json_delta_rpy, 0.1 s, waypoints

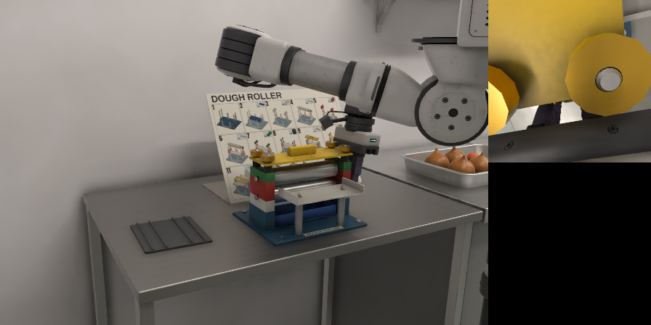R 439 -282 79, 9 11 -99, 77 -64 0, 21. Base. Camera 249 806 400, 38 -89 -25, -92 -39 0

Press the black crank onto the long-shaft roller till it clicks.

{"arm": {"position": {"x": 0.2, "y": 0.3, "z": 0.0}, "rotation": {"roll": -0.2, "pitch": 0.1, "yaw": 0.1}, "grip": 0.31}, "base": {"forward": 0.2, "left": 0.3, "turn_left": 0.1}}
